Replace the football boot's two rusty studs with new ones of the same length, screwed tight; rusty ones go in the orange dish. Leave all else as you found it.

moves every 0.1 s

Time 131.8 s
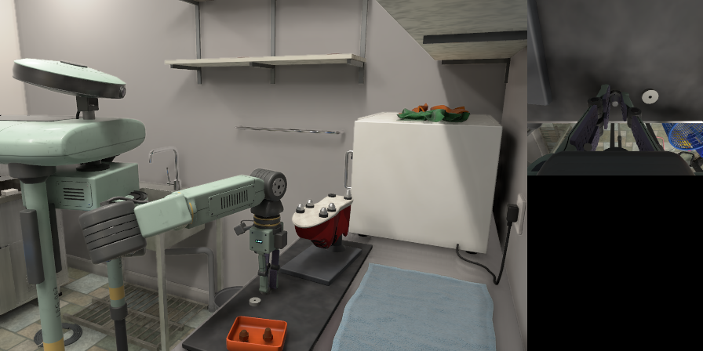C512 R504610472500600500456500410016e437556413

R500478500
R499466499500497500500
R499459498500494500500
R499451498500492500500
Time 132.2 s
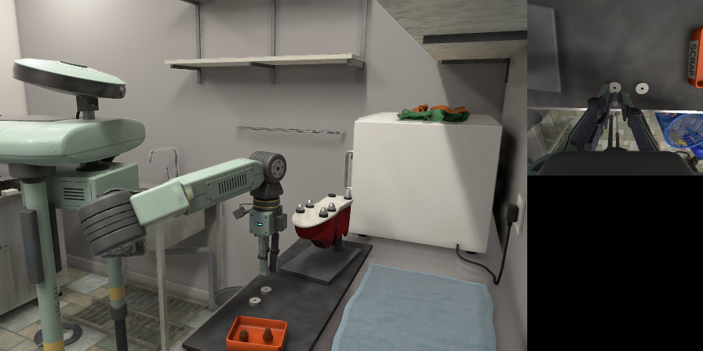C512 R504597472500600500460500409016e436552414

R498447498500490500500e500482509
R498444497500488500500e501481511
R498444497500488500500e503481512
R500444499500488501500e508481514
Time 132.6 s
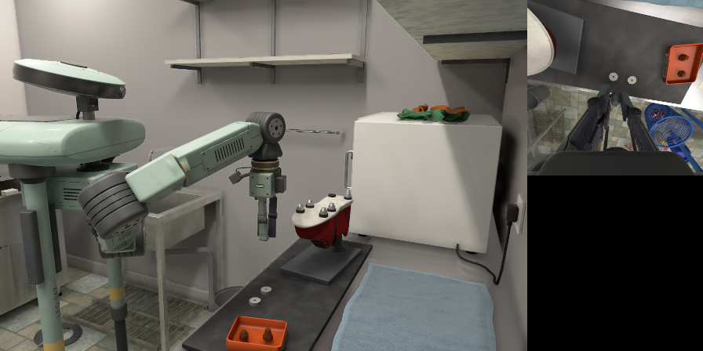C512 R503574471501600501475501403016e437545418

R503449505499488501500e513481517
R514465520499487500500e525484522
R525484536500487499500e535488526
R532495544500488499500e540491529
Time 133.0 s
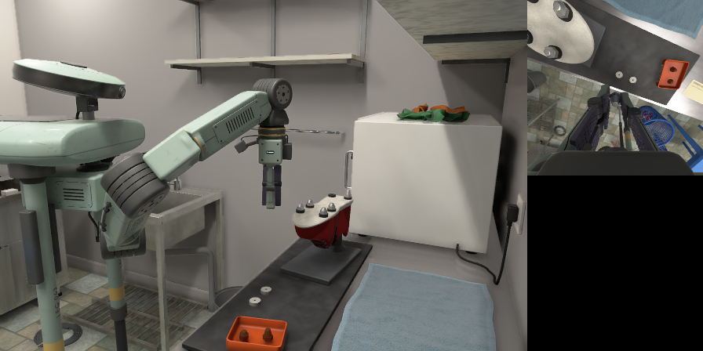C512 R508559478500600501492501400016e446538427

R534499547500488499500e541493532
R533501546500489499500
R533501546500489498500
R533501546500489498500
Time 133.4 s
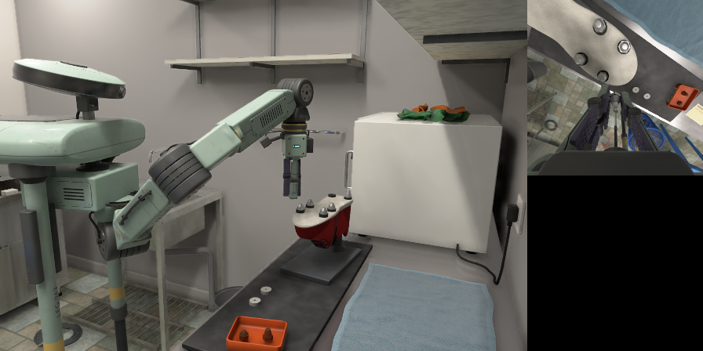C512 R523558498500600500509500400016e464536441

R533501546501489498500
R534501547501488498500
R533501546500489498500
R533501546500489498500
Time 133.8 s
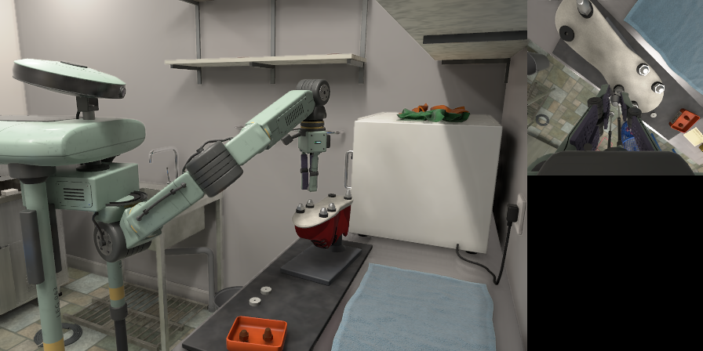C512 R535558514501600501524501403016e478537460

R532501544500489498500
R529501539500490498500
R525501534500492498500
R521503528500493499500
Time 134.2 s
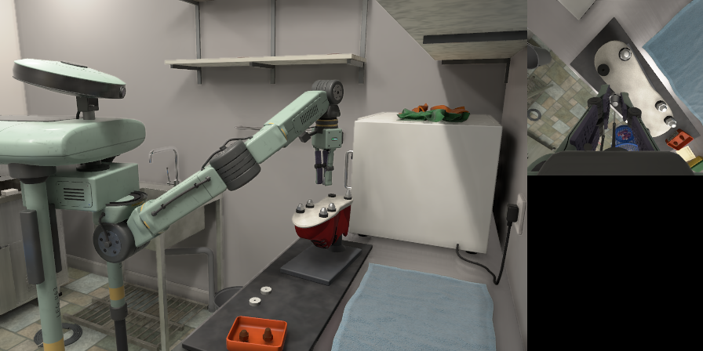C512 R549558534502600501539500408016e486539481

R517505522499494500500
R512506515499496501500e503502530
R507506509499498502500e500500520
R504503504
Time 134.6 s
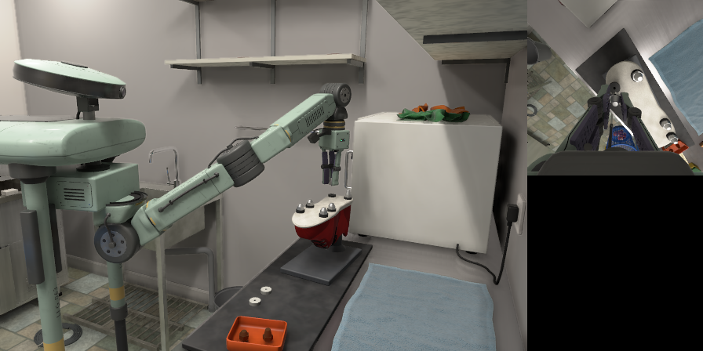C512 R554560540500600500545500411016e488540494

hold
hold
hold
hold
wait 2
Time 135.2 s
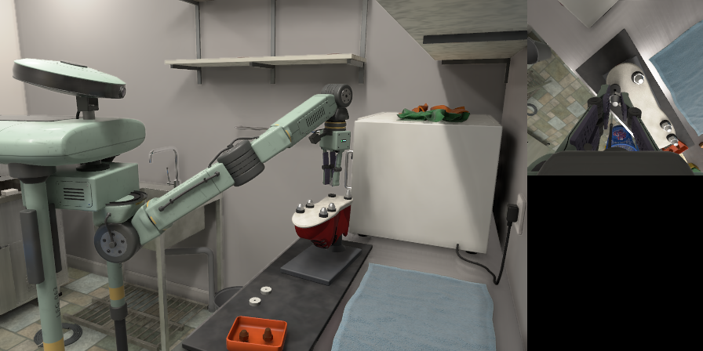C512 R554561541500600500545500411016e488540495

R500506500
R499512500
R500514500
R500512500
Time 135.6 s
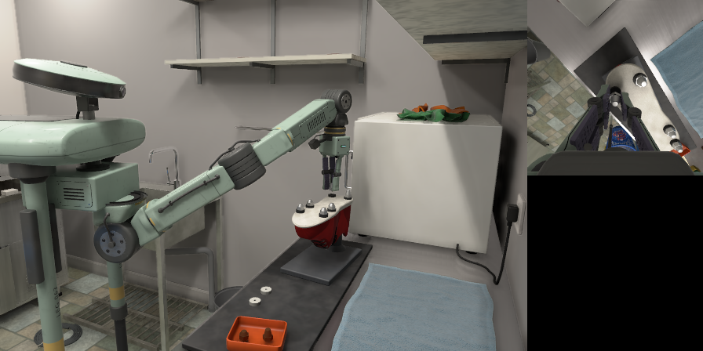C512 R554565541500600500545500411016e489542492

R499509500
R499507500
hold
hold
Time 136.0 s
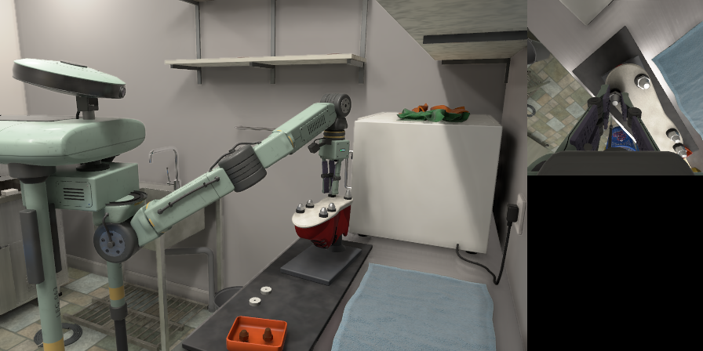C512 R554567541500600500545500411016e489543490

R501501500501505500500
R501502500501512500500
R501502500500520500500
R501502500500527500500
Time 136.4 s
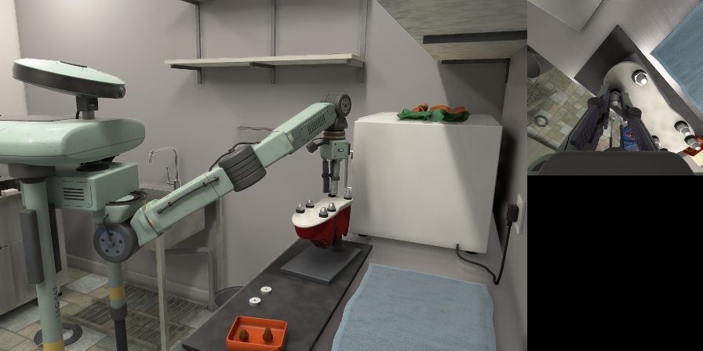C512 R554567541500600500525500403016e489542489

R501502500500535500500
R501502500500542500500
R501502500500549500500
R501502500500553500500
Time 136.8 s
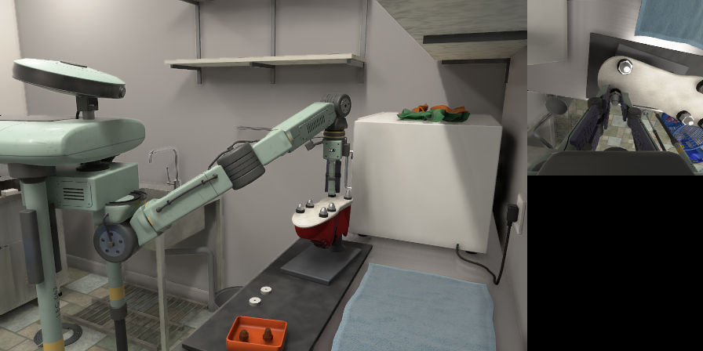C512 R554567541500600500473500404016e489541489

R501502500500555500500
R501502500500555500500
R501502499500555500500
R501502499500554500500
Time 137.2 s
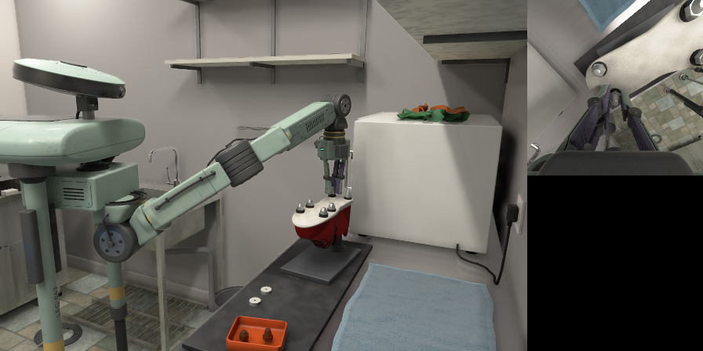C512 R554567541500600500408500460016e488540490

R501502499500554500500
R501502499500555500500
R500502499500556500500e500501499
R500502499500555500500
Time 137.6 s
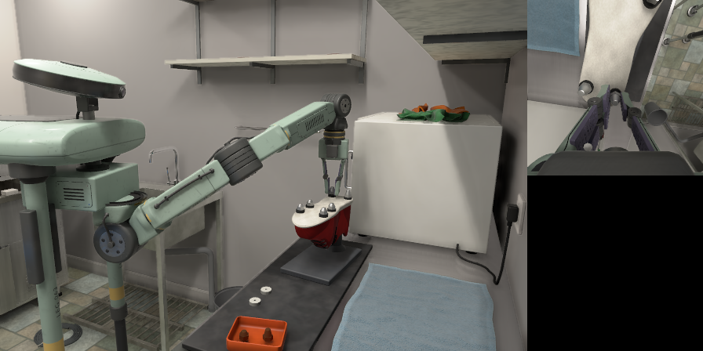C512 R554567541500600500407500537016e487539490

R500502499500555500500e501501498
R500502499500555500500
R500502499500554501500e501501499
R500502499500555501500
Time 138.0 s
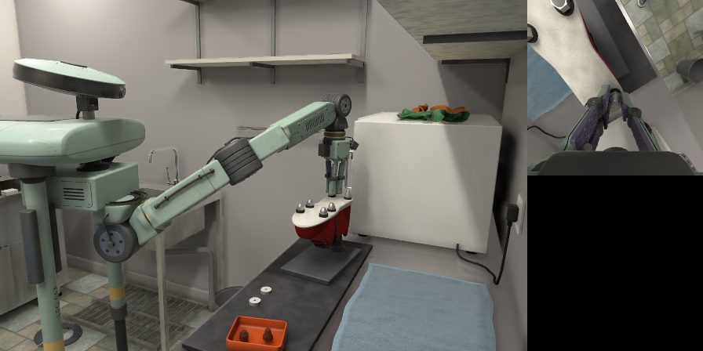C512 R554567541500600500461500592016e487539490

R499502499500554500500e502502498
R499502499500555500500
R499502499500556501500
R499502500500555501500e501501500
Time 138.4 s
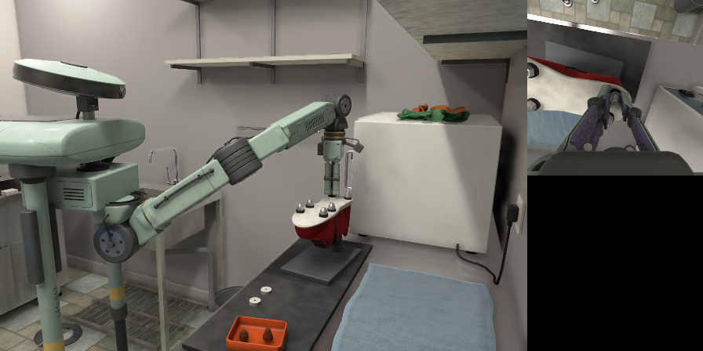C512 R554567541500600500539500592016e487539490

R499502500500554501500
R499502500500555501500e501502500
R499502500500555501500
R499502500500555501500e502502500
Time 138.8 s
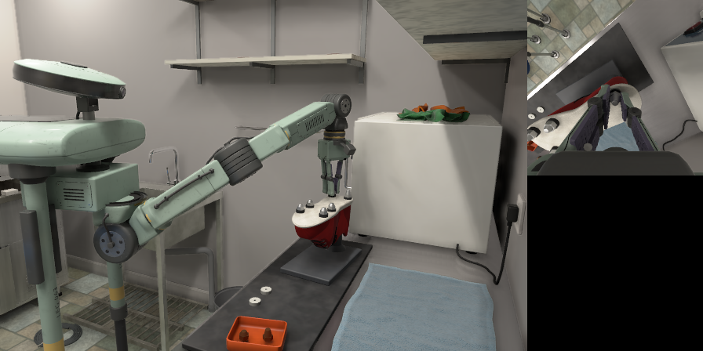C512 R554567541500600500593500538016e487539490

R500502501500555501500
R500502501500555501500e501501500
R500502501500550500500
R500502501500542500500e501502499
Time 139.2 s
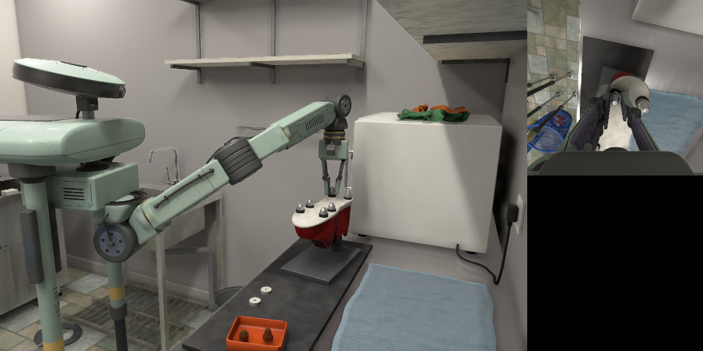C512 R554567541500600500594500466016e487538490

R500502501500533501500
R500502501500523501500
R500502501500512500500
hold
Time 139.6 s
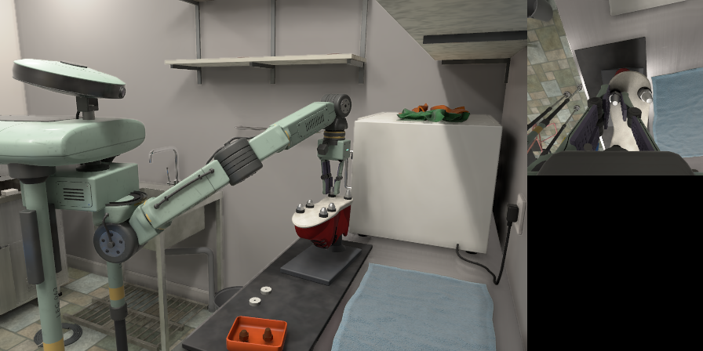C512 R554567541500600500581500441016e487539490

hold
R500500500
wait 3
R500500500500500500510
R500500500500500500507
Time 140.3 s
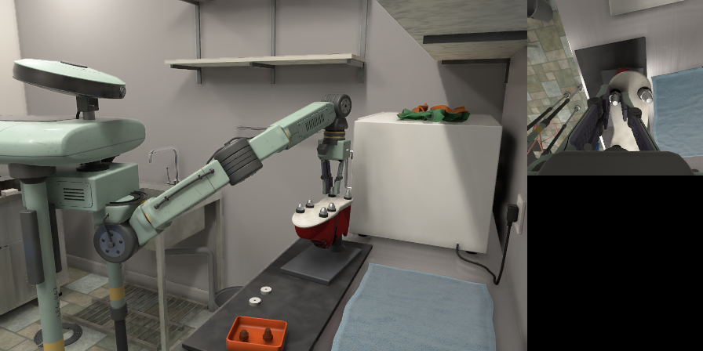C512 R554567541500600500580500441019e487539490

hold
hold
hold
hold
R500501501500485500500
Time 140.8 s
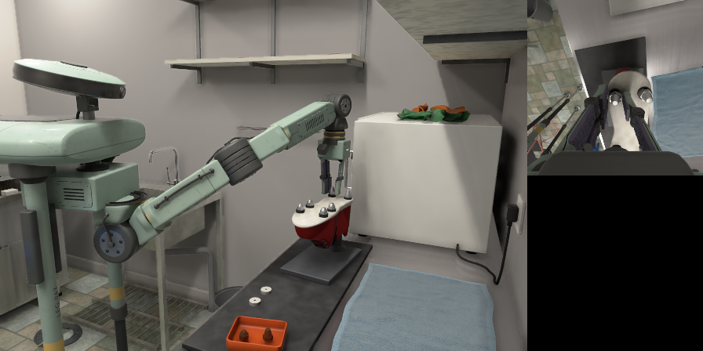C512 R554567541500600500580500441023e487539490

R500501501500468500500
R500501500500455500500
R500500500500447500500
R500500500500445500500
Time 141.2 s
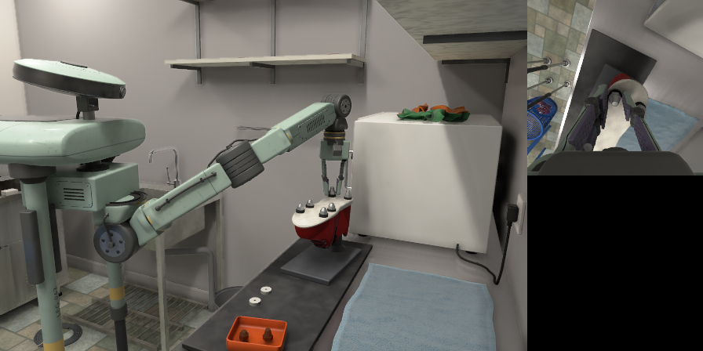C512 R554568541500600500600500506023e488540490

R500500500500443500500
R500500500500443500500
R500500500500443500500
R500500500500443500500
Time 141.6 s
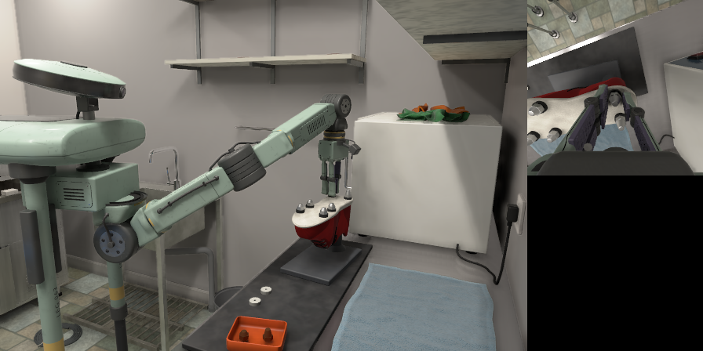C512 R554568541500600500562500578023e489542489

R500500500500443500500
R500500500500444500500
R500500500500444500500
R500500500500443500500
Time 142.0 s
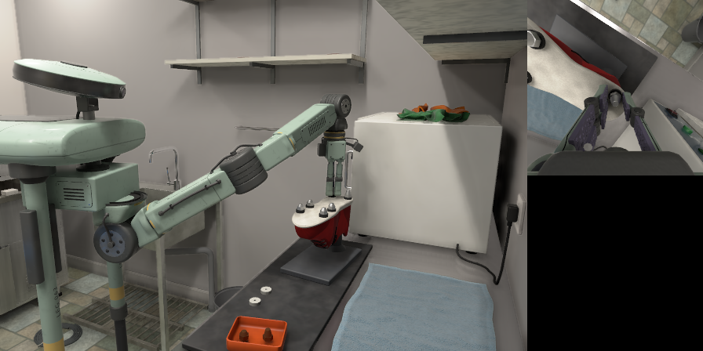C512 R554568541500600500485500599023e490544489

R500500500500443500500
R500500500500444500500
R500500500500443500500
R500500500500442500500
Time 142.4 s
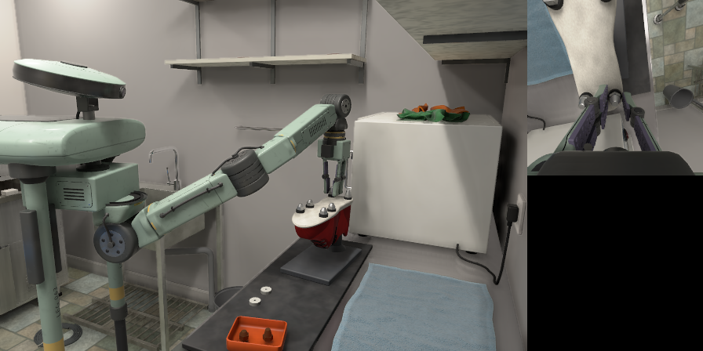C512 R554568541500600500417500555023e491546489

R500500500500443500500
R500500500500444500500
R500500500500444500500
R500500500500443500500
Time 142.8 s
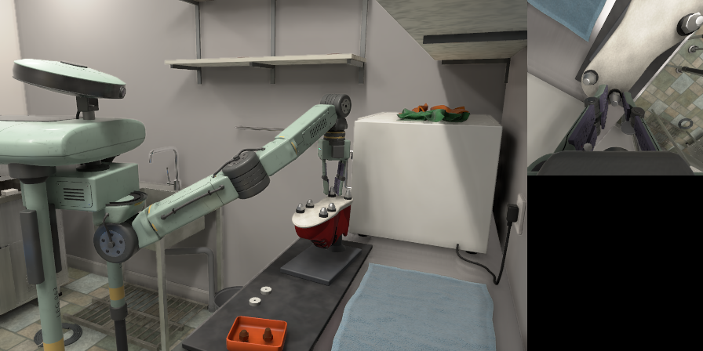C512 R554568541500600500403500477023e492547489

R500500500500443500500
R500500500500442500500e499498500
R500500501500445500500
R500500500500449500500
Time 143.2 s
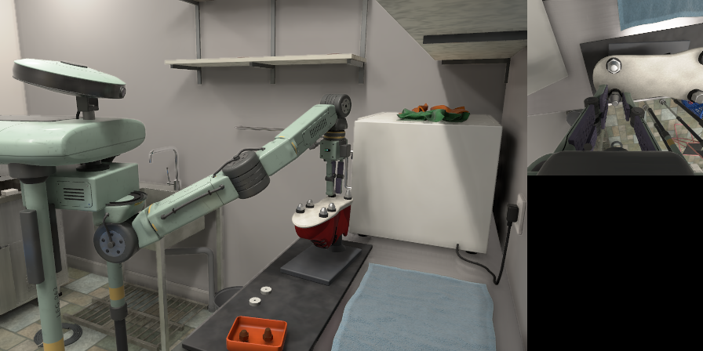C512 R554568541500600500451500413023e492547490

R500500500500458500500
R501500500500470500500
R500500500500481500488e498497500
R500500500
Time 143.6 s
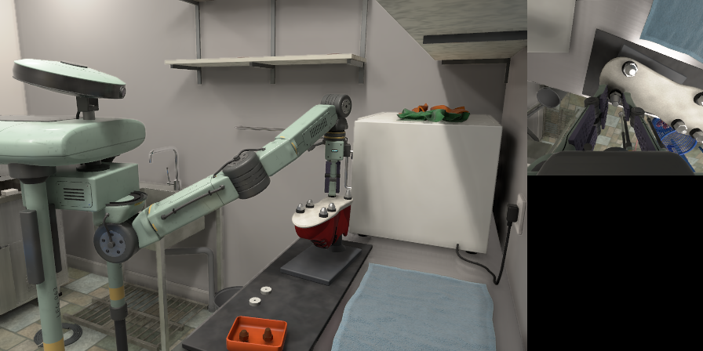C512 R554568541500600500488500401021e492547490

R500499500500500500500
R500500500500507500500
R500500500500513500500
R500500500500523500500
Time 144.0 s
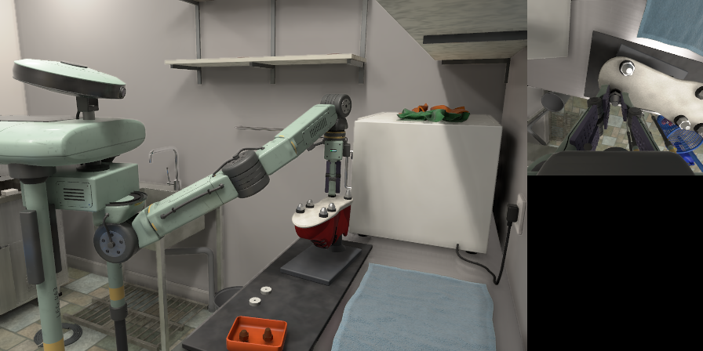C512 R554568541500600500475500403017e491546490

R500500500500533500494
R500500500500543500500
R500500500500550500500
R500500500500554500500
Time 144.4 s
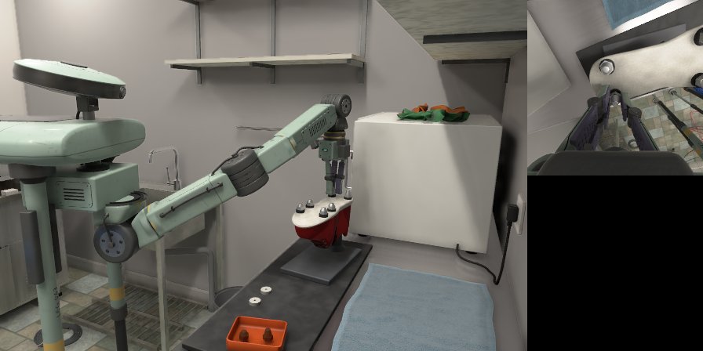C512 R554568541500600500421500439017e491545490

R500500500500555500500
R500500500500555500500
R500500500500554500500
R500500500500554500500
